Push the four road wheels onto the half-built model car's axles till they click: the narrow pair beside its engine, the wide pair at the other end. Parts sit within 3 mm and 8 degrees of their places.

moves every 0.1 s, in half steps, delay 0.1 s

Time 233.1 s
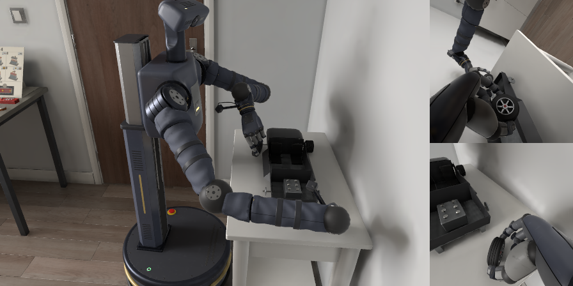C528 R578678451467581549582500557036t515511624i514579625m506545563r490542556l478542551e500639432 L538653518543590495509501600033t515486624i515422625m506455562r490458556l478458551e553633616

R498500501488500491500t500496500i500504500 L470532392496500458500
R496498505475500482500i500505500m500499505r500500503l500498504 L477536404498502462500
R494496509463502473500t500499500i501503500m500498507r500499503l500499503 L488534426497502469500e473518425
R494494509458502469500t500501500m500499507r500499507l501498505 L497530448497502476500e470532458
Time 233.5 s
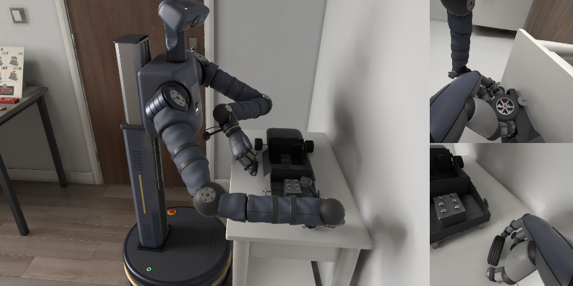C528 R578678451474589537582500557041t515508624i514584625m506544566r490541558l478541553e496640430 L533659495567574494509500600033t515486624i515422625m506455562r490458556l478458551e551637588

R494496509462500472500m500500506l501500503 L506524471498502485500e473534483
R495498508469500479500r500500504l500500503 L510518489500500493500e485524498
R498500504484500489500r500500502l500500502 Le492512502
R501500502495500496500m500500501r500500502
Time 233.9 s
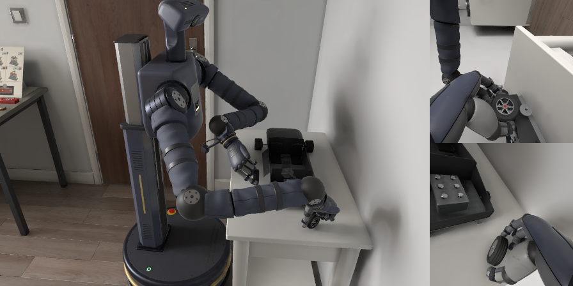C528 R577678451492599512582500557040t515509624i515584625m506543573r490540564l478540557e485638424 L534663490574567493510500600033t515486624i515422625m506455562r490458556l478458551e546642583

Rl500500501
Rr500500501l500500501
Rt500504500i500496500l501499502 L500504500
Ri500495500 L502516499e488522507
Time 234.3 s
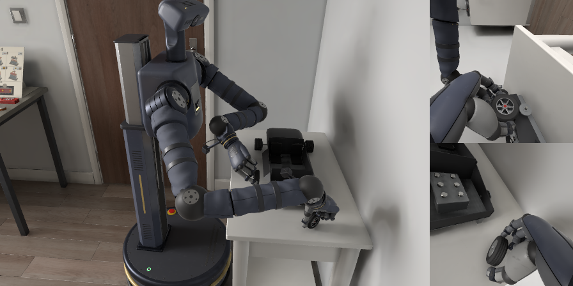C528 R578678451493599512583500556040t515509624i515584625m506543574r490540566l478540559e485638424 L534664490574567493510500600033t515486624i515422625m506455562r490458556l478458551e545643583

Rt500504500i500495500 L504530500499502498500e474542516
Rt500504500i500495500 L504544500500502496500e464556522
Rt500502500i500497500 L507552500e467548522
Rt501510499i501489499m500500498r500500498l500501498 L507550500
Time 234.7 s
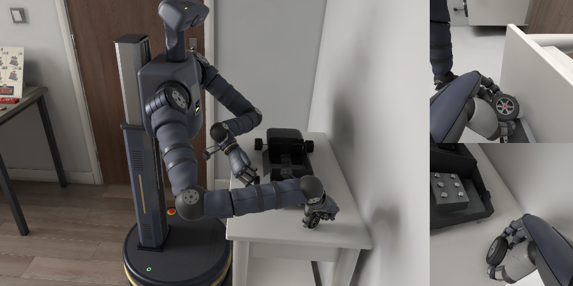C528 R578678451492599512583500557034t515512625i515580626m506543574r490540566l479539560e485638424 L535671490575566492510500599033t515486624i515422625m506455562r490458556l478458551e540651586

Rt501519497i502481497m500500497r500500497l501500497 L509540499499502498500
Rt501522497i502479496m500500497r500500497l501500497 L509522499
R498498501t502523496i503477495m500500497r500500497l501500497 L513506499
R498488501498498501500m500500497r500500497 L513500499
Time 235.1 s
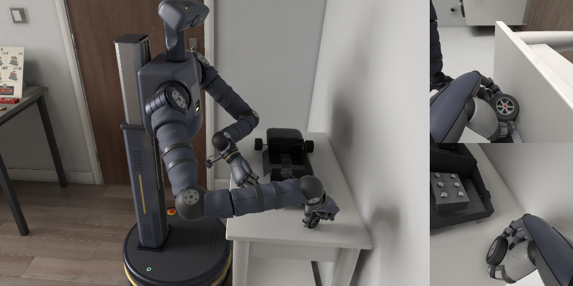C528 R578678451492599512583500557032t515514624i515578625m506543571r490540563l479539557e485638424 L537678489575565492511500599033t515486624i515422625m506455562r490458556l478458551e538655589

R503476501498494501500m500500497r500500497l500500498 L512500500
R516468504495488503500t501523496m500500497r500500497l500500498 L509498499
R531468509491480505500 L512498500
R555474518486470508500m500500497r500501497l500501498
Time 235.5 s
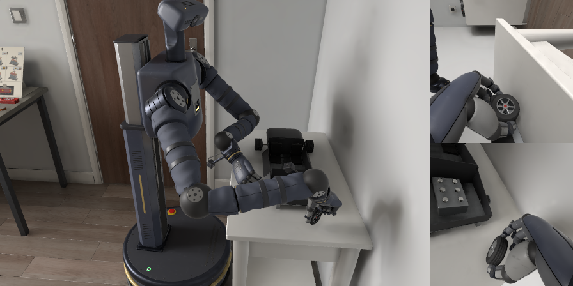C528 R579673452490599508579503562032t515514624i516578625m506543567r490540559l479539554e488637424 L539678489575565491511500599033t516487624i515422625m506455562r490458556l478458551e538654590

R572482526483462510500
R578490544478454511500 L500500500
R572498561477450512500t502523496m500501498r500501499l500501499
R553496583477450512500
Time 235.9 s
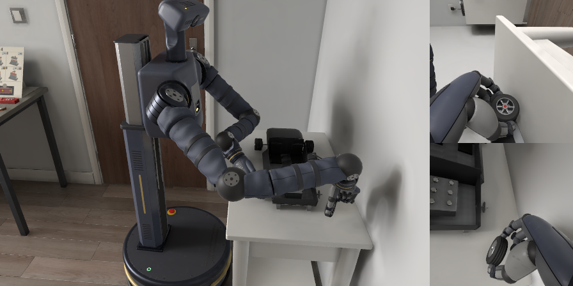C528 R594670458482598491555518581032t515514624i516578625m506543564r490541557l479540552e511632436 L540678489575565492511500599033t515487624i515422625m506455562r490458556l478458551e539654590

R533492597477450512500
R513496595480454510500m500501499r499501499l500501499
R503504585482462509500
R496518563487472506500
